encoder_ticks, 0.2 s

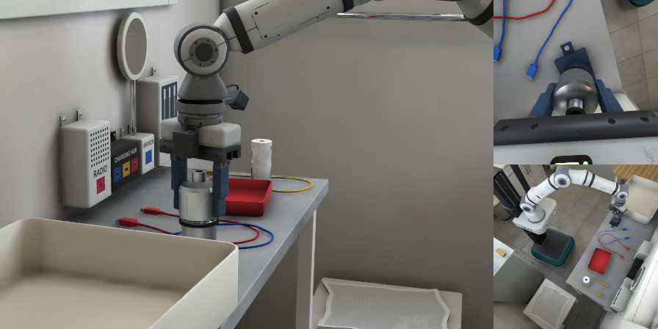R joints -18 49 66 0 65 -48, 704 213 103, 0 -1 -100, -92 40 -1, 58. Torso joints 482. Camera 464 1340 429, 15 -96 -23, -99 -15 2
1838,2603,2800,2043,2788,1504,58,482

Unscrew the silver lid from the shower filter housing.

1838,2606,2792,2049,2797,1165,48,482
